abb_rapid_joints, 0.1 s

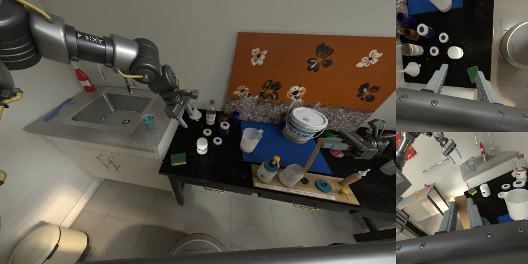R joints 74 86 -106 78 14 83 -95, 434 -516 345, 25 96 -13, 94 -27 -21, 21. L joints 122 10 -125 96 -36 20 -116, 574 17 370, 15 -34 -93, -85 43 -29, 55. Torso joints 811. Base. Head -3 46. Camera 131 -5 748, 69 -4 -72, -5 -100 0
T_ROB_R: MoveAbsJ [74.4,86.5,-106.1,77.5,13.8,82.6,-94.5], vmax, fine, tool0;
T_ROB_R: g_MoveTo 20.6;
T_ROB_L: MoveAbsJ [121.8,10.0,-125.4,95.6,-35.7,20.3,-115.8], vmax, fine, tool0;
T_ROB_L: g_MoveTo 55.2;
Set_torso [810.9];
Set_base [0.0,0.0,0.0];
Set_head [-3.0,46.0];

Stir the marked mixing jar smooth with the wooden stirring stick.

T_ROB_R: MoveAbsJ [54.5,85.6,-87.3,75.4,23.3,84.5,-89.2], vmax, fine, tool0;
T_ROB_R: g_MoveTo 14.1;
